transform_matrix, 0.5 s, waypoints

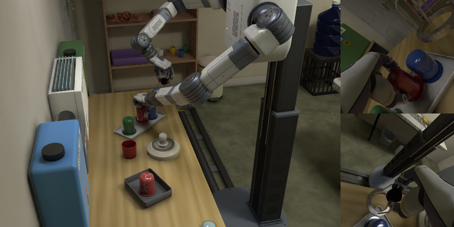R 352 -307 952, 0 0 -100, -94 34 0, 25, tips 15 26 124, 23 67 125, 6 65 125, -10 43 56, -22 42 51. L 478 -240 831, 26 -28 -93, -24 91 -34, 50, tips 16 -12 124, 23 -78 125, 6 -77 125, -10 -40 63, -21 -39 56. Base. Camera 649 1356 1754, -16 -85 -51, -98 20 -2
right matrix: -0.342 -0.940 -0.002 0.352 -0.940 0.342 -0.001 -0.307 0.001 0.002 -1.000 0.952; gripper: 0.025; thumb: 0.015 0.026 0.124; index: 0.023 0.067 0.125; middle: 0.006 0.065 0.125; ring: -0.010 0.043 0.056; little: -0.022 0.042 0.051
left matrix: -0.937 -0.238 0.256 0.478 -0.308 0.910 -0.278 -0.240 -0.167 -0.339 -0.926 0.831; gripper: 0.050; thumb: 0.016 -0.012 0.124; index: 0.023 -0.078 0.125; middle: 0.006 -0.077 0.125; ring: -0.010 -0.040 0.063; little: -0.021 -0.039 0.056
base: 0.000 0.000 0.000

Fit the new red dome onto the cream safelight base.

right matrix: -0.342 -0.940 -0.002 0.351 -0.940 0.342 -0.001 -0.307 0.002 0.001 -1.000 0.952; gripper: 0.010; thumb: 0.016 0.042 0.119; index: 0.023 0.061 0.124; middle: 0.006 0.055 0.121; ring: -0.010 0.042 0.056; little: -0.021 0.041 0.052
left matrix: -0.936 -0.246 0.253 0.478 -0.312 0.910 -0.272 -0.240 -0.163 -0.333 -0.929 0.901; gripper: 0.035; thumb: 0.016 -0.030 0.122; index: 0.023 -0.068 0.124; middle: 0.006 -0.067 0.123; ring: -0.010 -0.041 0.058; little: -0.021 -0.040 0.053
